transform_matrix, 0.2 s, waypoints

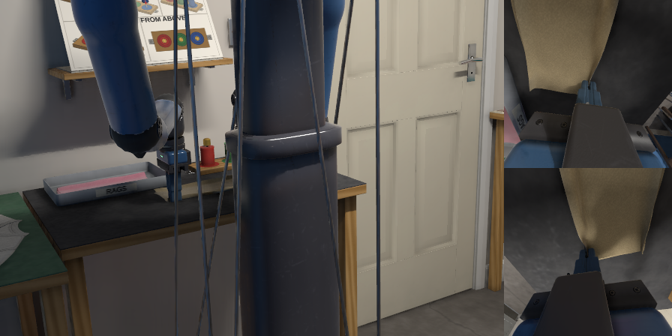R 480 -254 16, 0 0 -100, 100 -3 0, 4. L 489 -40 14, 0 0 -100, -100 3 0, 3. Base. Camera -940 496 474, 85 -45 -25, -48 -88 -5
right matrix: 0.034 0.999 0.003 0.480 0.999 -0.034 -0.001 -0.254 -0.001 0.003 -1.000 0.016; gripper: 0.004
left matrix: -0.028 -1.000 -0.001 0.489 -1.000 0.028 0.000 -0.040 0.000 0.001 -1.000 0.014; gripper: 0.003
base: 0.000 0.000 0.000

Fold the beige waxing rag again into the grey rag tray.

right matrix: 0.034 0.999 0.000 0.482 0.999 -0.034 0.001 -0.255 0.001 0.000 -1.000 0.011; gripper: 0.000
left matrix: -0.028 -1.000 -0.004 0.489 -1.000 0.028 0.000 -0.040 0.000 0.004 -1.000 0.011; gripper: 0.000
